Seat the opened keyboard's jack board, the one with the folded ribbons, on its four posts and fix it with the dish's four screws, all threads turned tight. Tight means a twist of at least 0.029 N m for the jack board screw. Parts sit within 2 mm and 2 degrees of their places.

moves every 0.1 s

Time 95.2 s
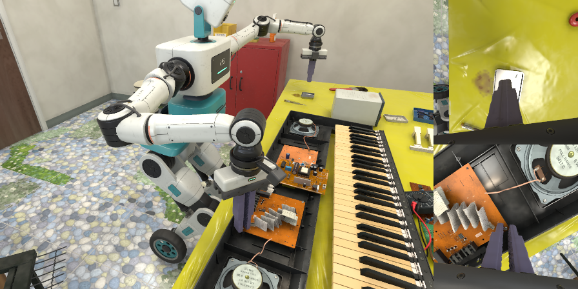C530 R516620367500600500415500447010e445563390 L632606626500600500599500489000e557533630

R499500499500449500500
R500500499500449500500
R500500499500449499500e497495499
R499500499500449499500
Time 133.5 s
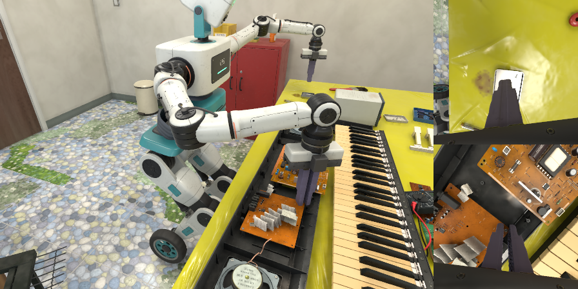C530 R559620389500600500599500511009e485565393 L632606626500600500599500489000e557533630

R500500500500446500500
R500500500500446500500
R500500500500446500500
R500500500500450500500
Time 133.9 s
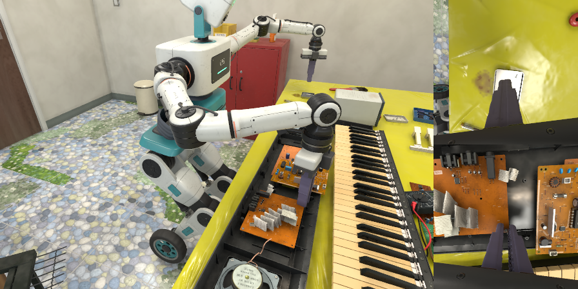C530 R559620389500600500550500586009e485565393 L632606626500600500599500489000e557533630

R500501500500469500500
R500502500
hold
hold
R500501500500500500491
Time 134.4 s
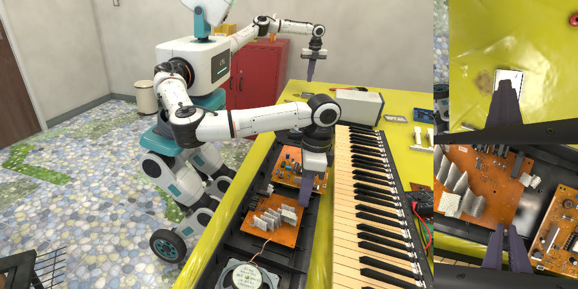C530 R559620389500600500525500597009e485565393 L632606626500600500599500489000e557533630

hold
hold
hold
hold
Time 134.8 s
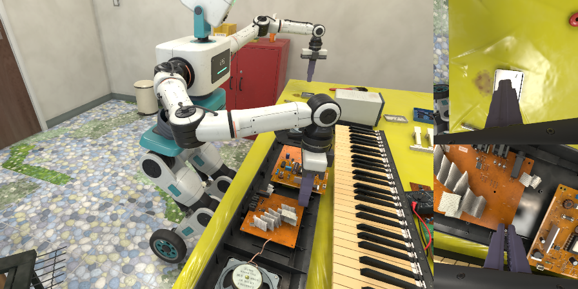C530 R559620389500600500525500597006e485565393 L632606626500600500599500489000e557533630

hold
R500501500500512500500
R500501500500535500500
R500501500500550500500
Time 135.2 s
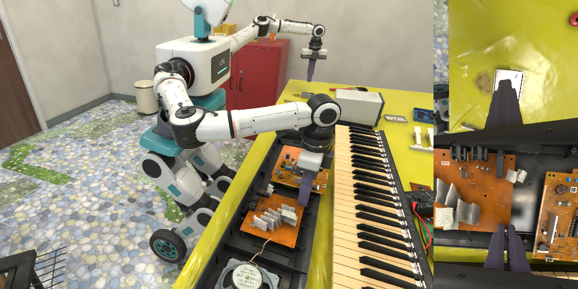C530 R559620389500600500556500583006e485565393 L632606626500600500599500489000e557534630

R500501500501554500500
R500501500501554500500
R500501500500554501500
R500501500500555501500
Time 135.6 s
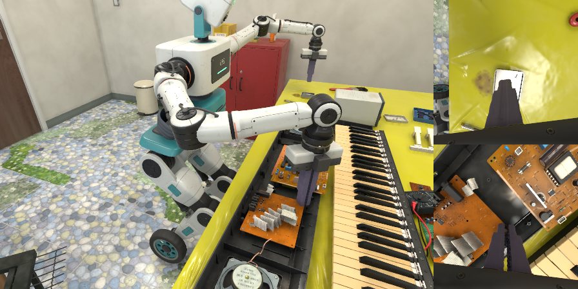C530 R559620389499600500599501515006e485566393 L632606626500600500599500489000e557533630

R500501500500555500500
R500501500500554500500
R500501500500554500500e498500500
R500501500500554500500
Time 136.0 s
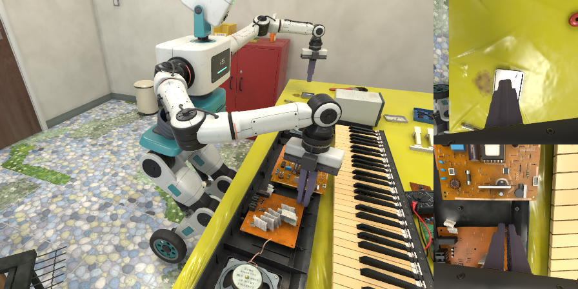C530 R559620389500600500584500445006e485566393 L632606626500600500599500489000e557533630

R500501500500554500500
R500501500500555500500
R500501500500555500500
R500501500500554500500
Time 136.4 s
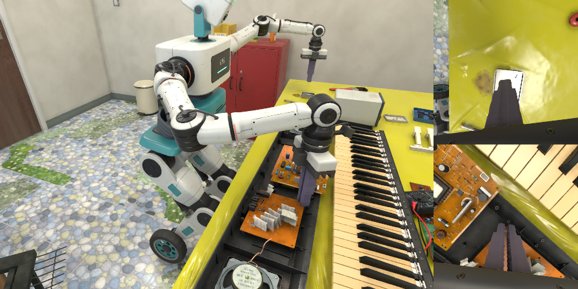C530 R559620389500600500506500400006e485567393 L632606626500600500599500489000e557533630

R500501500500554500500
R499501500500554500500
R499501500501555500500
R500501500501555501500
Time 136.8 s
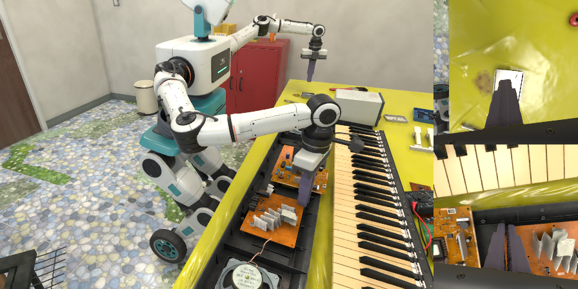C530 R559620389500600500438500421006e485568393 L632606626500600500599500489000e557533630

R500501500500554501500
R500501500500554500500
R500501500500555500500
R500501500500542501500e500500500
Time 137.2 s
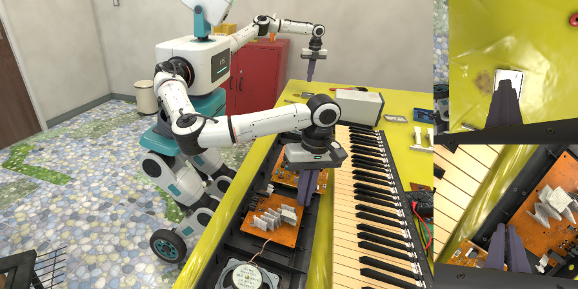C530 R559620389500600501400500501006e486570394 L632606626500600500599500489000e557533630

R500501500500520501500
hold
hold
hold
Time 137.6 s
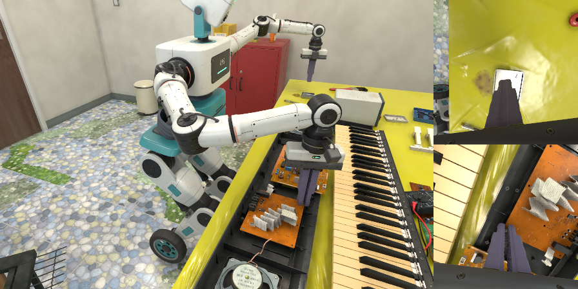C530 R559620389499600501401499511006e486569394 L632606626500600500599500489000e557533630

R500501500500522500500
R500501500500544500500
R500501500500551500500
R500501500500552500500
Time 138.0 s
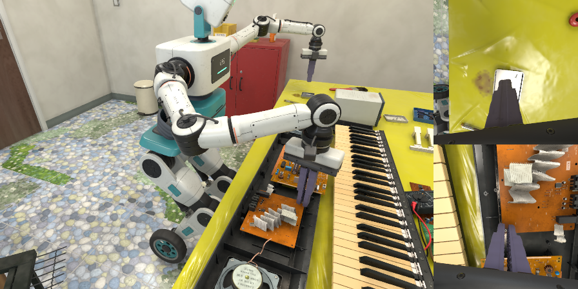C530 R559620389500600501419500559006e486570394 L632606626500600500599500489000e557533630

R500501500500552501500
R500501500500549501500
R500501500500531500500
hold
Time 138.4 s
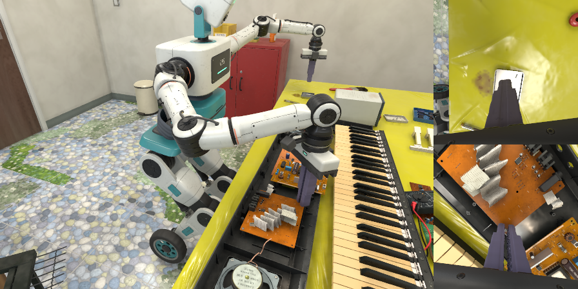C530 R559620389500600500472500596006e486571394 L632606626500600500599500489000e557533630

hold
hold
R500500500500500500510
R500499500500500500504
hold
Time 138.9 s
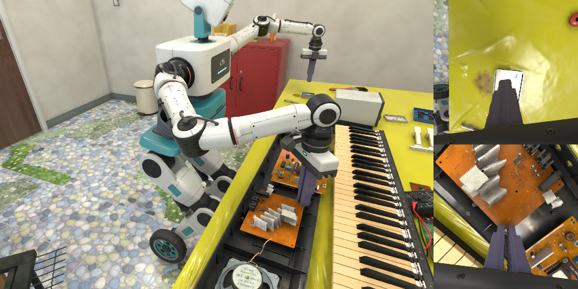C530 R559620389500600500474500596006e486571394 L632606626500600500599500489000e557534630

R500499500500496500500
R500500500500477500500
R500500500500457500500
R500500500500448500500
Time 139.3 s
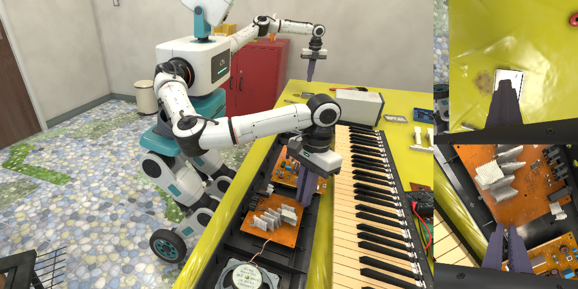C530 R559620389500600500451500587009e486571394 L632606626500600500599500489000e557534630

R500500500500446500500
R500500500500446500500
R500499500500447499500
R500500500500447499500
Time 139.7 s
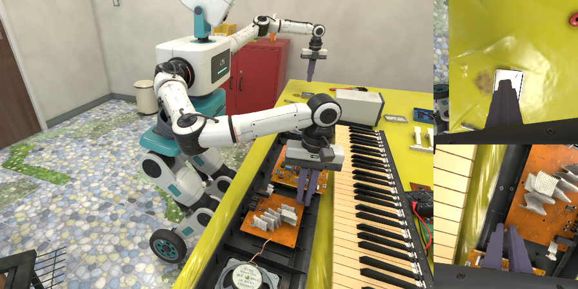C530 R559620389500600500403500524009e486569394 L632606626500600500599500489000e557533630

R500500500500446500500
R500500500500446500500
R500500500500447500500
R500500500500447500500
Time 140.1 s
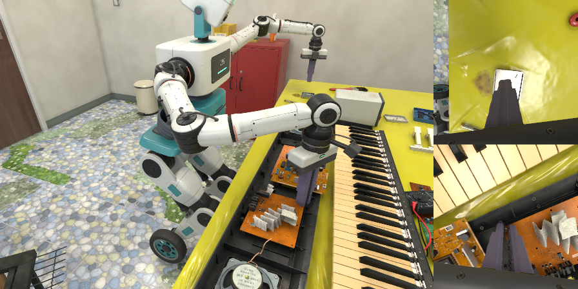C530 R559620389500600500422500437009e486568393 L632606626500600500599500489000e557533630

R500500500500446500500
R500500500500446500500
R500500500501447499500
R500500500501447499500
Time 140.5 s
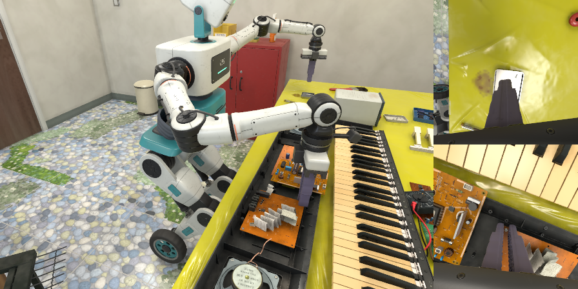C530 R559620389500600500493500400009e485567393 L632606626500600500599500489000e557533630

R500500499500446500500
R500500500500446500500
R500500500500447500500
R500500500500447500500
